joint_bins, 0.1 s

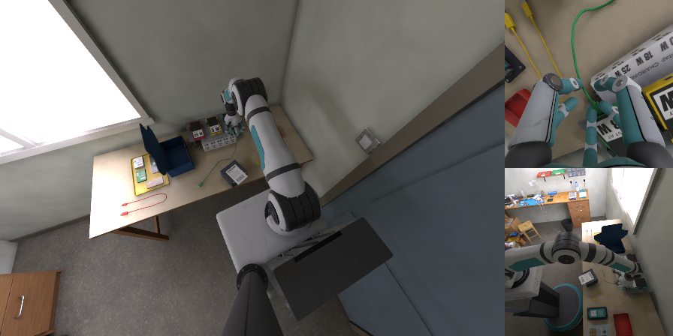R joints 5 69 64 0 54 0, 692 -60 959, -13 1 -99, 99 -9 -13, 41, tips 0 -30 147, 26 -9 146, 11 25 144, -12 25 144, -26 -9 147. Torso joints 897. Base. Camera -1 159 1824, 42 -21 -89, -44 -90 0

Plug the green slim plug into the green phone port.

128 122 137 127 121 129 78 128 128 128 128 128 128 128 129 128 128 129 128 128 128 128 128 128 128 128
